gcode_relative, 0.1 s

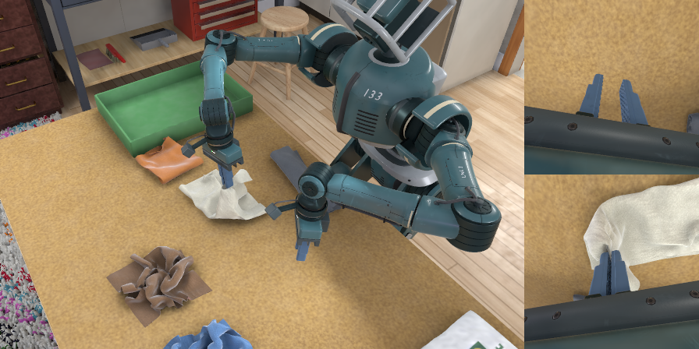R 479 -41 109, -4 15 -99, 17 -97 -15, 2. L 434 233 97, 13 2 -99, -50 -86 -9, 24. Base. Camera 871 787 999, -37 -62 -69, -86 51 1

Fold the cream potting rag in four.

T1 G91 G1 X-1.6 Y8.3 Z-3.3 A-2.4 B-0.3 C0.0 S4.2
